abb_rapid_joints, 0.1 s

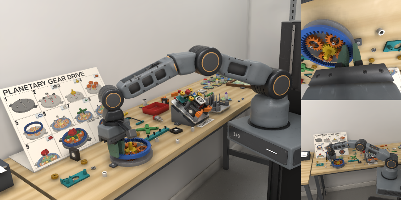R joints 8 61 48 0 71 61, 675 -83 45, 0 0 -100, 93 37 0, 14. Torso joints 475. Base. Camera 951 747 482, -43 -86 -29, -88 46 -7
MoveAbsJ [7.7,60.9,48.4,-0.1,70.7,60.9], vmax, fine, tool0;
g_MoveTo 13.7;
Set_torso [475.3];
Set_base [0.0,0.0,0.0];

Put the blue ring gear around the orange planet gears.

MoveAbsJ [7.7,61.3,48.5,-0.1,70.3,60.9], vmax, fine, tool0;
g_MoveTo 6.4;
Set_base [-0.1,0.0,0.0];
